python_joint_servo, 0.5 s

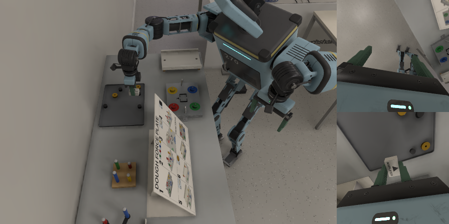R joints 122 30 -87 65 -89 96 -100, 637 -241 117, 0 1 -100, -70 -71 0, 31. L joints 10 131 33 104 130 -89 32, 435 348 288, 0 0 -100, 0 -100 0, 110. Torso joints 388. Base. Camera 1069 535 1006, -41 -48 -77, -76 66 -1
right.servo_j([2.135, 0.522, -1.515, 1.128, -1.547, 1.679, -1.752])
right.gripper.move(0.031)
left.servo_j([0.183, 2.288, 0.581, 1.811, 2.266, -1.555, 0.559])
left.gripper.move(0.110)
torso.move(0.388)
base.move(0.000, 0.000, 0.000)

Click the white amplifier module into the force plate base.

right.servo_j([2.129, 0.597, -1.492, 1.429, -1.525, 1.691, -1.900])
right.gripper.move(0.000)
